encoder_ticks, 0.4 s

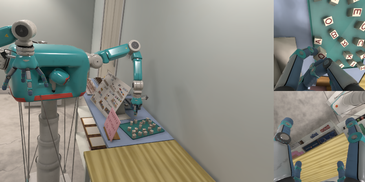R joints 91 52 -49 93 103 -116 -24, 442 -197 442, 0 0 -100, 0 100 0, 126, tips 0 -73 123, 72 0 123, 0 72 123, -72 0 123. L joints 12 114 -62 122 -100 33 67, 220 557 93, 7 5 -100, 76 65 8, 0, tips 0 -24 80, 13 0 124, 0 5 96, -13 0 124. Torso joints 538. Base. Camera 1288 -327 759, -73 59 -34, 58 80 15
3088,2636,1485,3111,3225,733,1775,126,0,-73,123,72,0,123,0,72,123,-72,0,123,2179,3343,1341,3431,911,2424,2807,0,0,-24,80,13,0,124,0,5,96,-13,0,124,538,0,0,2048

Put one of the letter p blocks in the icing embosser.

3088,2636,1485,3111,3225,733,1775,126,0,-73,123,72,0,123,0,72,123,-72,0,123,2154,3402,1156,3269,1399,2275,2365,0,0,-24,84,0,0,117,0,12,85,1,0,117,538,0,0,2048
